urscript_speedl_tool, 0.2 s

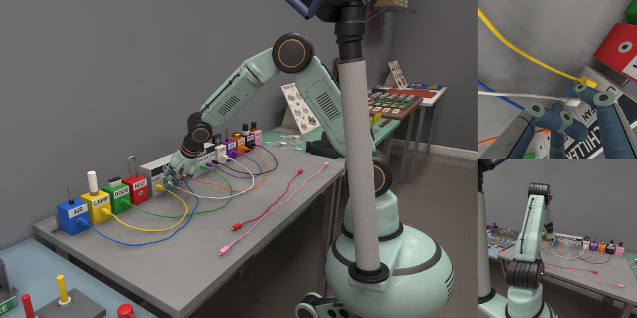R -215 496 1095, -39 88 26, -73 -47 50, 28, tips 0 28 102, 17 9 146, -16 9 146. Base. Camera 1354, 0 34 94, 100 -1 0

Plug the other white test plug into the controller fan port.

speedl(in_tool([0.000, 0.000, 0.000, 0.00, 0.00, 0.00]), a=5)
rq_move(224)
set_thumb([0.000, 0.000, 0.000])
set_index([-0.046, -0.016, -0.001])
set_middle([0.038, -0.017, 0.002])
set_base([0.000, 0.000, 0.00])
